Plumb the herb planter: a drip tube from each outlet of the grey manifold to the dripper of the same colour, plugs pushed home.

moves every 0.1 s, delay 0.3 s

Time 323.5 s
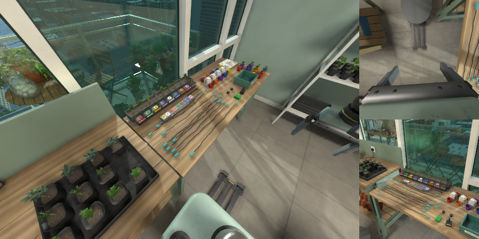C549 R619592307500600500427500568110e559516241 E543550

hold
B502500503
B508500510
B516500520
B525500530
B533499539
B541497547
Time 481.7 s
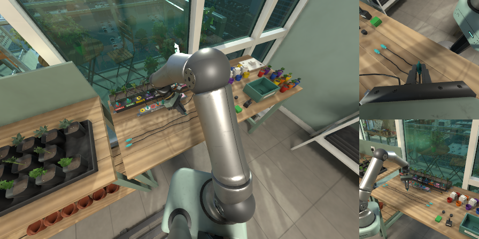C555 R508633362552582476458501409012e517535312 E511556

R490473538517518519500
R489481542518518518500
R489487545520517517500
R489491545522517516500
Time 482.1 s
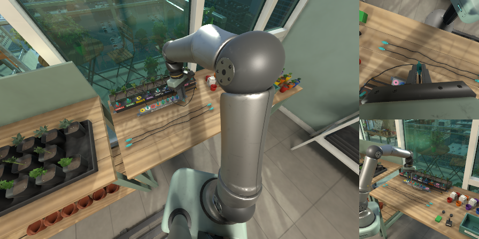C555 R505613372516598487435501424012e529525302 E511556

R488493546523515516500
R487494548524511515500
R485493551523505513500
R482495553519501510500
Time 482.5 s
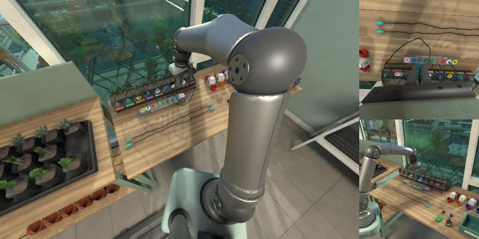C555 R500606392490598516416501445012e533524300 E511556

R474499548511500505500
R464504534505500502500
R459512503
R460518473
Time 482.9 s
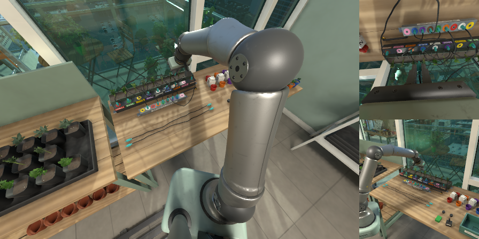C555 R494603414475584548411500455012e534526304 E511556

R463520455
R467521449
R470524448
R472528451
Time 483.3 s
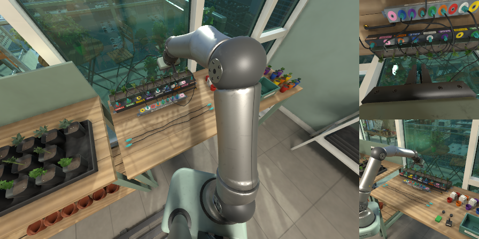C555 R477607417474581552411500455012e526530308 E511556

R476538459
R481546468
R488552482
R494552494
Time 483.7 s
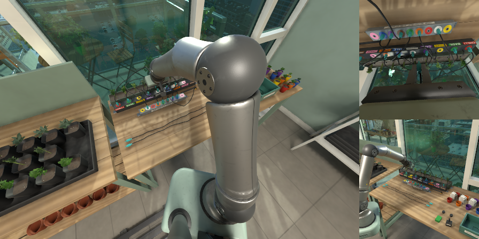C555 R463618395474581552411500455012e518525297 E511556

R496542503
R495528509
R495515510
R497507507
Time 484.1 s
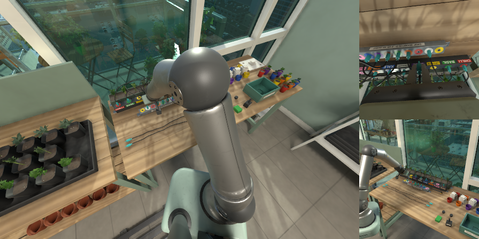C555 R457640386474581552411500455012e507530298 E511556

R499502503
R499500501
hold
hold
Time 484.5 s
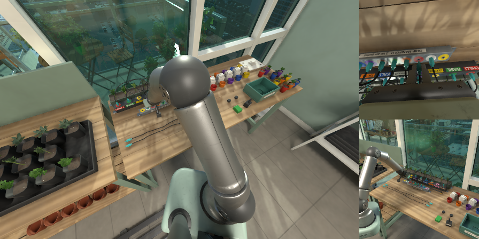C555 R456648390474582552411500454012e503536304 E511556

R501503501
R501506501
R500508501
R500508500
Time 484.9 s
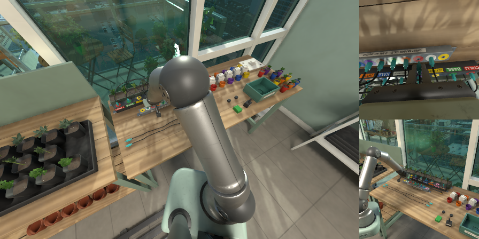C555 R455648390474581552411500455012e502536304 E511556

R501510499499500499500
R501515498497500498500
R502519498496500498500
R502523497495500498500
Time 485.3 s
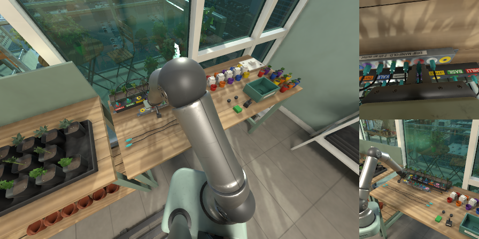C555 R456651390474581552411500455012e501537306 E511556

R502521497495500497500
R502517497496500497500
R501508498498500499500
R500499500500500500500
